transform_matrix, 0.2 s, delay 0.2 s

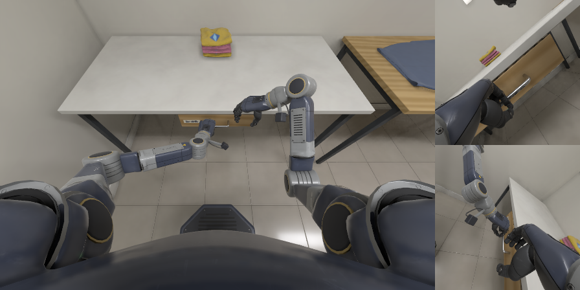R 488 -117 864, 3 8 -100, 35 93 9, 47, tips 15 16 125, 21 78 125, 4 78 125, -12 78 121, -28 80 110. L 554 26 710, 42 -8 -90, -89 16 -43, 0, tips 14 -38 123, 18 -50 124, 7 -44 68, -10 -42 60, -22 -41 54. Base. Head 0 60. Camera 99 0 1345, 50 0 -87, 0 -100 0
right matrix: -0.938 0.345 0.030 0.488 0.347 0.934 0.083 -0.117 0.000 0.089 -0.996 0.864; gripper: 0.047; thumb: 0.015 0.016 0.125; index: 0.021 0.078 0.125; middle: 0.004 0.078 0.125; ring: -0.012 0.078 0.121; little: -0.028 0.080 0.110
left matrix: -0.180 -0.889 0.420 0.554 -0.984 0.163 -0.076 0.026 -0.001 -0.427 -0.904 0.710; gripper: 0.000; thumb: 0.014 -0.038 0.123; index: 0.018 -0.050 0.124; middle: 0.007 -0.044 0.068; ring: -0.010 -0.042 0.060; little: -0.022 -0.041 0.054
base: 0.000 0.000 0.000
head: -0.002 1.048

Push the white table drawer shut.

right matrix: -0.938 0.345 0.030 0.488 0.347 0.934 0.083 -0.117 0.000 0.088 -0.996 0.864; thumb: 0.015 0.015 0.124
left matrix: -0.172 -0.884 0.435 0.566 -0.985 0.156 -0.073 0.027 -0.003 -0.442 -0.897 0.710; thumb: 0.015 -0.042 0.122; index: 0.018 -0.052 0.125; ring: -0.011 -0.042 0.061; little: -0.021 -0.041 0.054
head: 0.000 1.046
